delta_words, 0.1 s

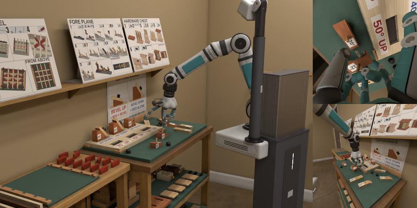R 48 564 2095, -12 99 8, 27 -5 96, 33, tips 0 -23 147, 110 -35 131, 14 20 147, -15 20 147, 20 6 93. Base. Camera 1473, 0 22 98, 100 0 0

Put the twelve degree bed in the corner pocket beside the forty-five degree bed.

R left 38 up 15 near 30 ccw 11 close 14t500510496i502499498m499492497r500494498l500500500 B500500500
